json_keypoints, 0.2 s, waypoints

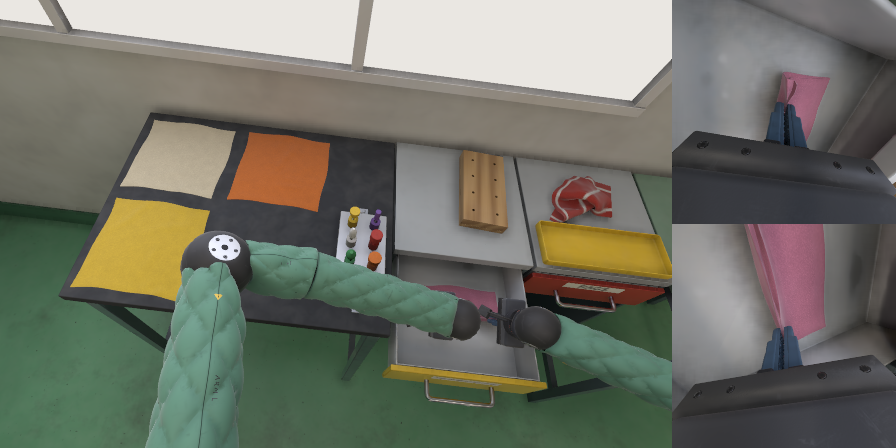R 692 -305 758, 37 0 -93, 93 -1 37, 3. L 692 -136 758, 36 0 -93, 93 -1 36, 3. Base. Camera 362 160 1709, 51 -2 -86, 8 -99 7
{"right": {"points": [647.4, -305.0, 869.6, 680.8, -305.1, 753.7, 702.5, -305.3, 762.3]}, "left": {"points": [648.3, -136.2, 869.7, 702.7, -136.3, 762.2, 681.0, -136.2, 753.7]}, "base": [0.0, 0.0, 0.000]}

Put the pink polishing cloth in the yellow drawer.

{"right": {"points": [632.2, -305.6, 859.4, 667.8, -305.4, 744.1, 691.8, -305.6, 754.4]}, "left": {"points": [633.0, -136.3, 858.4, 692.1, -136.5, 753.1, 668.1, -136.4, 742.9]}}
